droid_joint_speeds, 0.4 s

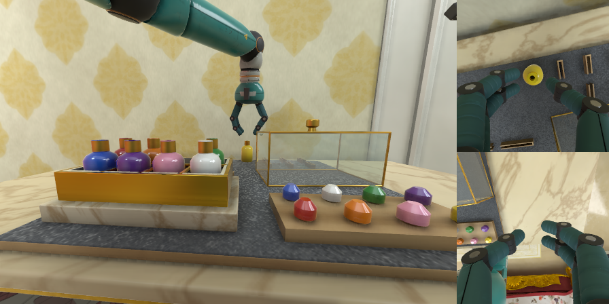R joints 140 98 -84 101 -68 109 -55, 454 -377 1019, -2 -1 -100, 0 -100 1, 21, tips 0 -19 145, 12 19 146, -12 19 147. L joints 136 24 -94 39 -78 80 -60, 702 -13 920, 27 0 -96, -23 -97 -7, 34, tips 0 26 145, 12 -25 147, -12 -25 147. Torso joints 337. Base. Head 5 8. Camera 181 8 918, 99 9 -14, 9 -100 0

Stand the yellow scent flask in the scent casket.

[0.00, 0.00, 0.00, 0.00, 0.00, 0.00, 0.00, 0.83, 0.000, 0.000, 0.000, 0.000, 0.000, 0.000, 0.000, 0.000, 0.000, -0.10, -0.05, -0.02, -0.04, -0.02, -0.05, -0.01, 0.87, 0.000, -0.018, -0.001, 0.000, 0.019, 0.000, 0.000, 0.019, 0.000, 0.000, 0.000, 0.000, 0.000, 0.00, 0.00]
